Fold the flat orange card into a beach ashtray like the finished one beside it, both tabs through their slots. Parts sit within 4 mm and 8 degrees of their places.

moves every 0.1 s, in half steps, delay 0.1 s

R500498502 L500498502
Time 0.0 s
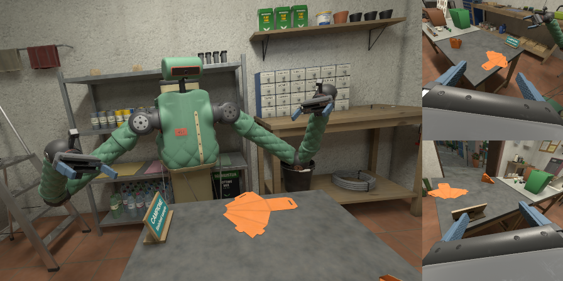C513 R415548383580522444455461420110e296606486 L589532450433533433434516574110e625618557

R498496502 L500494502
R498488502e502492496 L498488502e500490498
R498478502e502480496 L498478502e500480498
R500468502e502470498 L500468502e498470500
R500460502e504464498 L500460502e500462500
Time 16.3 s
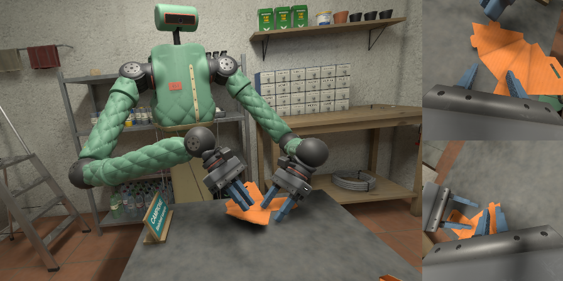C513 R516574371553578467430518431014e374561434 L533590385435574481470499595062e596576516

R508492488526500505500
R520500494532498507528
R520510498532496507500
R516522500530496505500
R506538500522498503500
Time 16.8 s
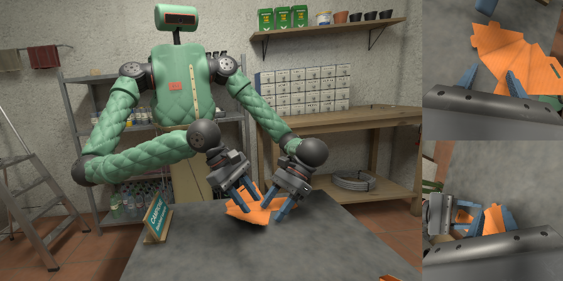C513 R520574369549587489430532436042e384558428 L533590385435574481470499595062e596576516

R500552502512498502500
R496552504508500502500
R496542504506500502500
R498524502
hold
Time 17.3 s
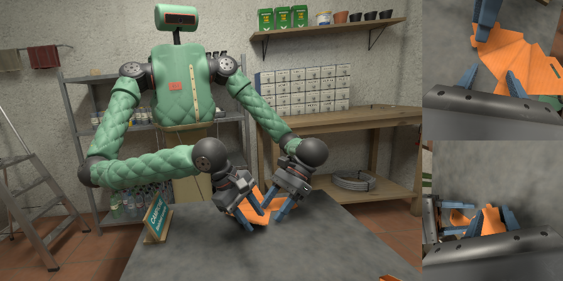C513 R520587369547588499429537440042e386560430 L533590385435574481470499595062e596576516

hold
hold
R506486510502498498484
R512478518504492498476
R512480520504482500500
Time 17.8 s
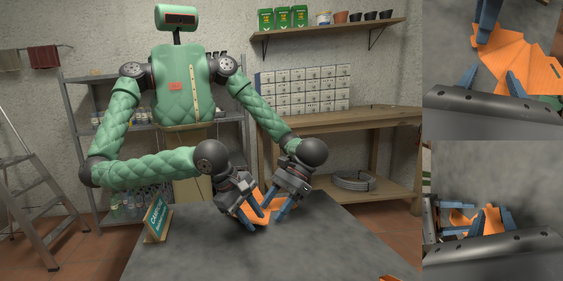C513 R522585371548588502431538438018e387560430 L533590385435574481470499595062e596576516

R508490518504472500496
R502496516504468500500
R498498514504468500500
R498498510504480500500
hold
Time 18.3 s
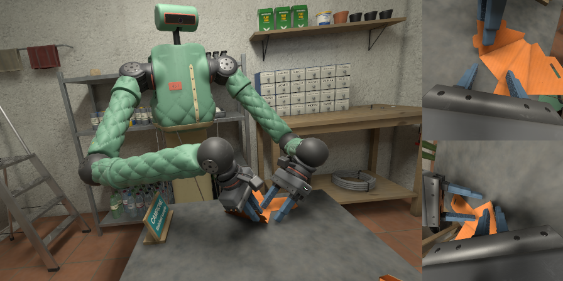C513 R523584375545588517448541424014e389557427 L533590385435574481470499596062e596576516

hold
R498496500500500500486
hold
hold
hold
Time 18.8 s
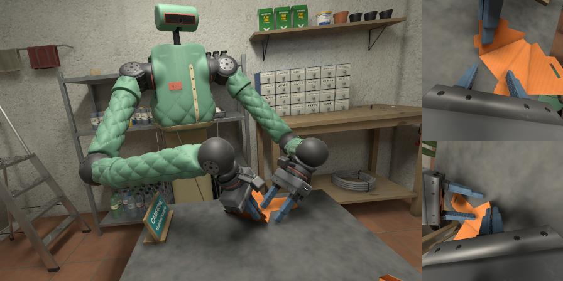C513 R523585375545588517449541424001e390557427 L533590385435574480470499595062e596576516

R498494502496502498500
R498486506486500498500
R498476510474500497500 L494508504498502498500
R498472514468500495500e480506506 L492508504498516498500e489500478
R500470518466498495500e478508507 L488508504498532498500
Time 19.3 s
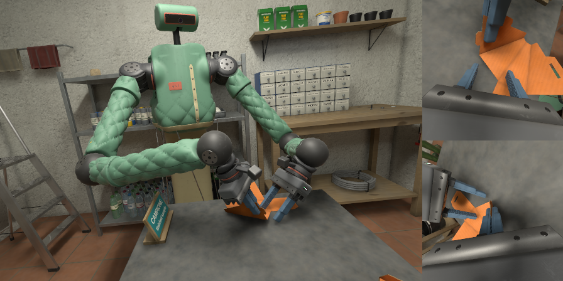C513 R523580377547588503450529418001e385557428 L532590385434574483475499597061e595576515

R500470520466496495500 L486508504498538498500
R499472524466494495500 L486508504498538496490
R501474528466492495500 L486508506498538496500
R501476530464492497500 L488508510498538498472
R503480534466492499500 L492506512498526498500
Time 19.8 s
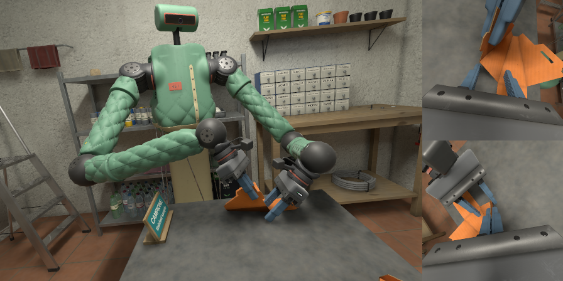C513 R524573383551583475455501411001e378557429 L529590387433574508511499599035e595571503

R503486538468490501500 L496506512498514498483
R503490538470488501500 L500506518500508498500
R505492542470488503513 L502506520502504498481
R503494538472490503500 L501504522504500498500
R499498528474492503500 L502506518
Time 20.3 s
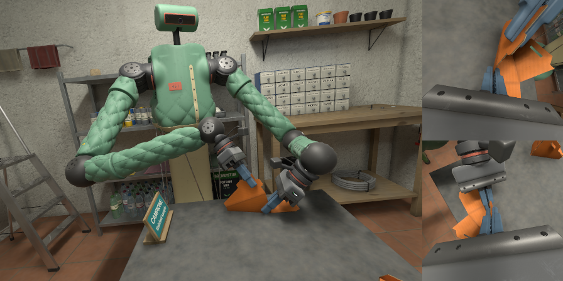C513 R525570392553574458464475410005e375559431 L530590390434574515518497598001e596569503

R500498520484496502500 L500506514502500498500
L498506508
hold
hold
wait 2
R498500512500484502524
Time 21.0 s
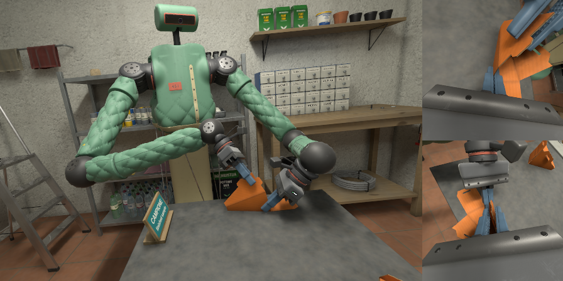C513 R525570395553570452466466412014e373560432 L530590391435574515518496598001e597569504

R499502524502470502540
R497502526504466502500
R497504528504466502540
R497504528504470502529
R497502528504472502527
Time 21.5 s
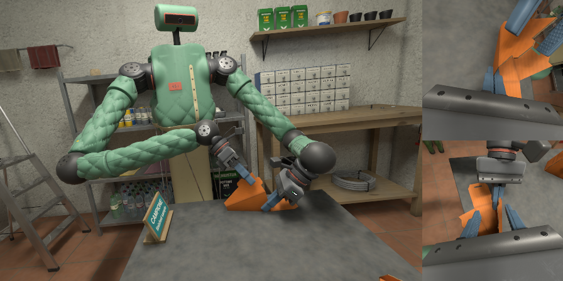C513 R525572401562572469492467406071e367553429 L530590391435574515518496598001e597569504

R495506528502478504500
R495508530502482504509
R497508532502480506500
R495510532502478508496
R497516532502480512500
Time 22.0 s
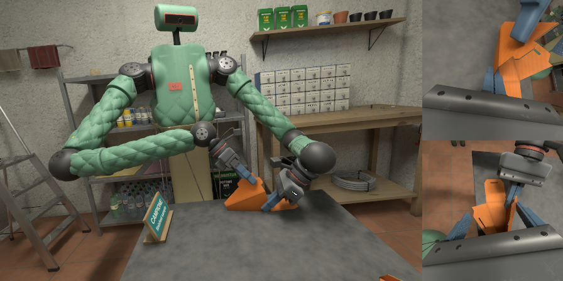C513 R524574409564575484513469406098e365548426 L530590391435574515518496598001e597569504

R501520526500484514480
R506514514498490512500
R506506502498498506481
R504500494
R502496488500500502481
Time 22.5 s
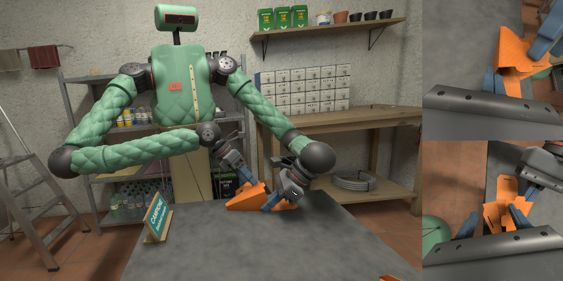C513 R526578412558581489524470408059e369546423 L530590391435574515518496598001e597569504

R502494486
R504494486498500500491
R504494486498500498500
R504494486
hold
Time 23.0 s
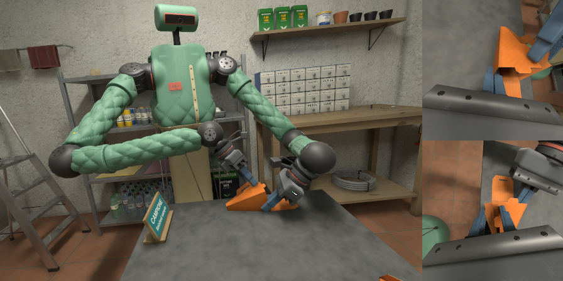C513 R527578409558581488524469408031e370545422 L530590391435574515518496598001e597569504

hold
hold
hold
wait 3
R500498500 L498504504e488506496
R500498498 L498502504
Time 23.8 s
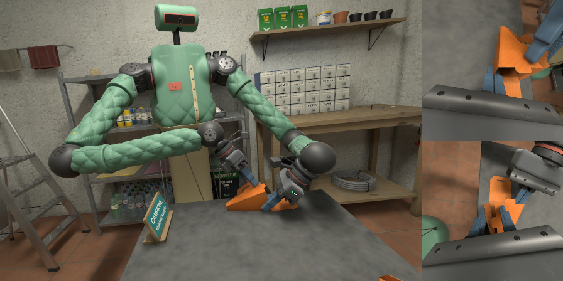C513 R527577408558581488524469408031e370545422 L530590391434574515518496598001e596570504

R500496496
R500496496
R500496496
R500498496
R500498496
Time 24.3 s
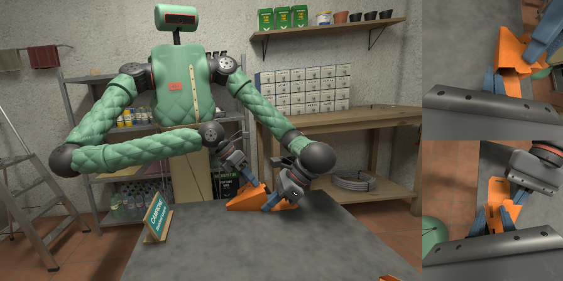C513 R528577406558581489524469408031e371545422 L530590391435574515518496598001e596570504

R498498494
R500496494
R500496494
R500498494 L498500504
R498498494
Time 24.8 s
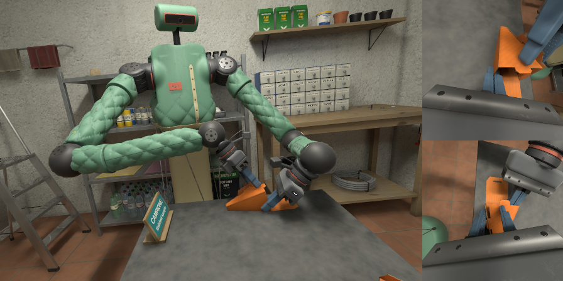C513 R528577405558581489524469408031e371544421 L530590391435574515518496598001e596570504

R498498496
R500498496
hold
hold
hold
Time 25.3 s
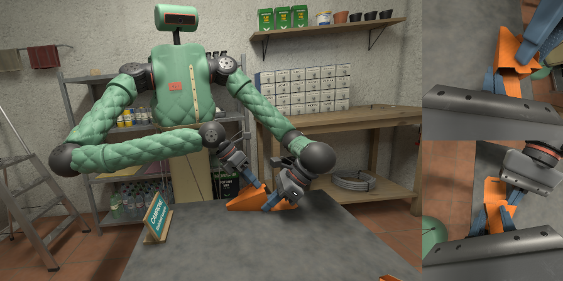C513 R528577403558581489524469408031e371544421 L530590391434574515518495598001e596570504

L498496502500500500500
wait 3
R498498502498500500512 L498498502500500500519
R498496502
R498496502500500500500 L498498502500500498500
hold
R496498502500500500509
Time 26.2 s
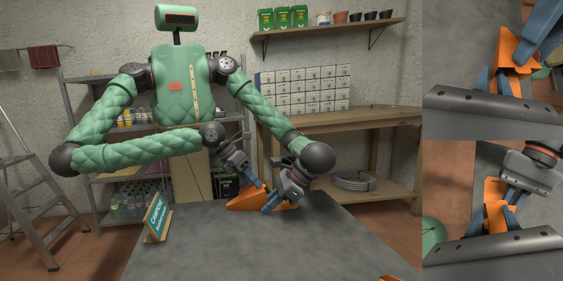C513 R528577404558581488524469408043e371544421 L530590391435574515518495598020e596570504

R492500506 L498496502
R488500510500500500508 L502492502498500500500
R488500512 L512482502
R486502512 L528474503496498498500
R484504508 L542470503492494496500
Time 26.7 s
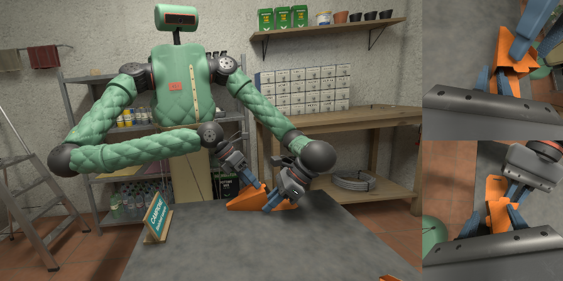C513 R526577405558581488524469408060e369544422 L532588392435575515518496598020e599569505

R484504506 L548476505488492490500
R482506504 L542486507488486480500
R480506504 L532494509489482474495
R482506502 L528498511489480472500e519492522
R484506502 L528500511489480470491
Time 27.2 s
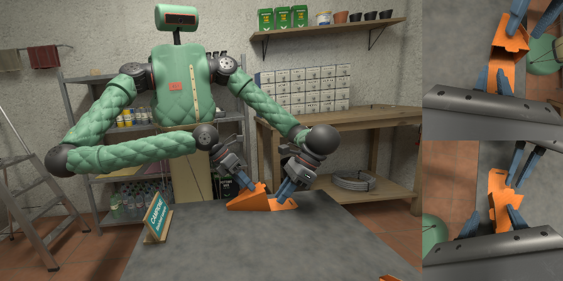C513 R522580406558581488524469408060e364545424 L544585393448585499506505600017e608564513

R490506502 L524500511489480472500
R494506502 L526500511491480472500
R498506502 L526500513491480472500
R498504500 L528498511489480472489
R498506502 L528498513489480470500
